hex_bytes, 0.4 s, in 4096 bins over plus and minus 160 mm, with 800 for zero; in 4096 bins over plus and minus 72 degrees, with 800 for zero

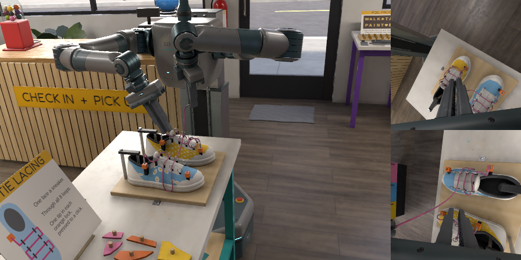R -135 563 1187, 43 90 -11, -87 44 23, 12. L -37 472 1192, 3 94 35, 41 31 -86, 5. Base. Camera 1574, -3 43 90, 100 6 0

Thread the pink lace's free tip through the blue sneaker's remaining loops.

8047FE804800800800E8475E9439FE658684CC7FFF800800800
